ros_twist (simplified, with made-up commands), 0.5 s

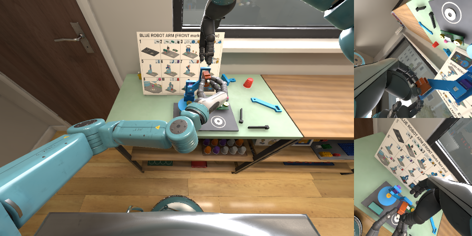R 549 -91 1086, -36 -5 -93, 93 -2 -36, 59, tips 15 10 125, 24 84 126, 6 84 126. L 511 -103 1024, 100 7 5, -7 100 -4, 15, tips 15 -31 124, 23 -61 125, 6 -61 125. Base. Camera 175 0 1274, 59 0 -80, 1 -100 0

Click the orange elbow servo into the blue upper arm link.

right_twist: {linear: {x: 0.000, y: 0.000, z: 0.000}, angular: {x: 0.00, y: 0.00, z: 0.00}}
right_gripper: {position: 0.059}
right_thumb: {thumb_x: 0.000, thumb_y: 0.000, thumb_z: 0.000}
right_index: {index_x: 0.000, index_y: 0.000, index_z: 0.000}
right_middle: {middle_x: 0.000, middle_y: 0.000, middle_z: 0.000}
left_twist: {linear: {x: 0.012, y: 0.009, z: 0.003}, angular: {x: 0.00, y: 0.08, z: -0.19}}
left_gripper: {position: 0.000}
left_thumb: {thumb_x: 0.000, thumb_y: 0.000, thumb_z: 0.000}
left_index: {index_x: 0.000, index_y: 0.000, index_z: 0.000}
left_middle: {middle_x: 0.000, middle_y: 0.000, middle_z: 0.000}
cmd_vel: {linear: {x: 0.000, y: 0.000}, angular: {z: 0.000}}
